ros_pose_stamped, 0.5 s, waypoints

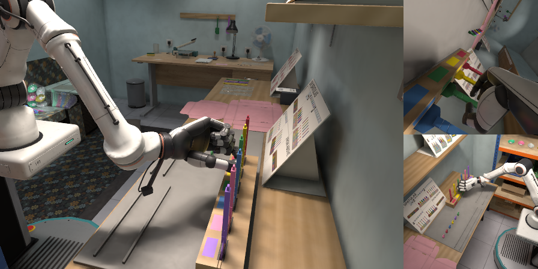R 837 -67 955, 99 -1 -16, 1 100 -2, 7, tips 24 46 155, 25 88 157, 9 62 105, -14 57 94, -30 56 84. Base. Camera 864 -710 1315, -19 89 -42, 98 22 3
pose: {position: {x: 0.8374, y: -0.0671, z: 0.9547}, orientation: {x: -0.005, y: 0.763, z: -0.012, w: 0.646}}
gripper: {position: 0.0073}
thumb: {thumb_x: 0.0243, thumb_y: 0.0463, thumb_z: 0.1548}
index: {index_x: 0.0250, index_y: 0.0878, index_z: 0.1567}
middle: {middle_x: 0.0092, middle_y: 0.0620, middle_z: 0.1048}
ring: {ring_x: -0.0138, ring_y: 0.0573, ring_z: 0.0936}
little: {little_x: -0.0303, little_y: 0.0555, little_z: 0.0844}
base: {forward: 0.0000, left: 0.0000, turn_left: 0.000}

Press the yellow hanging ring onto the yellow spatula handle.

pose: {position: {x: 0.8032, y: -0.0467, z: 0.9610}, orientation: {x: 0.036, y: 0.801, z: -0.001, w: 0.597}}
thumb: {thumb_x: 0.0241, thumb_y: 0.0457, thumb_z: 0.1548}
index: {index_x: 0.0250, index_y: 0.0872, index_z: 0.1566}
middle: {middle_x: 0.0092, middle_y: 0.0621, middle_z: 0.1051}
ring: {ring_x: -0.0138, ring_y: 0.0577, ring_z: 0.0928}
little: {little_x: -0.0301, little_y: 0.0552, little_z: 0.0848}
base: {forward: -0.0001, left: 0.0001, turn_left: 0.000}
